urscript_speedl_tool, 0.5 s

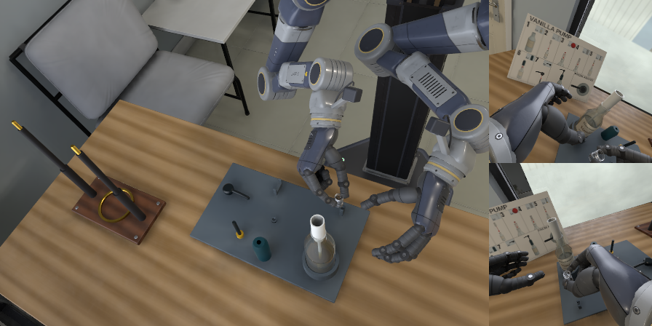R 51 705 360, 39 67 -63, -85 1 -52, 4, tips 15 33 124, 16 61 126, 7 43 68, -10 41 61, -21 41 54. L 104 680 278, -86 50 -6, -7 0 100, 76, tips 15 -1 124, 21 -92 126, 4 -93 125, -12 -93 122, -28 -94 108. Base. Camera 842, -16 83 54, 98 19 0

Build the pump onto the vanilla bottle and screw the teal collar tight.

speedl(in_tool([0.144, 0.079, -0.112, 0.16, -0.01, -0.14]), a=5) # right
rq_move(255) # right
set_thumb([0.000, 0.000, 0.000]) # right
set_index([0.000, 0.000, 0.000]) # right
set_middle([0.000, 0.000, 0.000]) # right
set_ring([0.000, 0.000, 0.000]) # right
set_little([0.000, 0.000, 0.000]) # right
speedl(in_tool([0.000, 0.000, 0.001, 0.00, 0.00, 0.00]), a=5) # left
rq_move(53) # left
set_thumb([0.000, 0.000, 0.000]) # left
set_index([0.000, 0.000, 0.000]) # left
set_middle([0.000, 0.000, 0.000]) # left
set_ring([0.000, 0.000, 0.000]) # left
set_little([0.000, 0.000, 0.000]) # left
set_base([0.000, 0.000, 0.000])
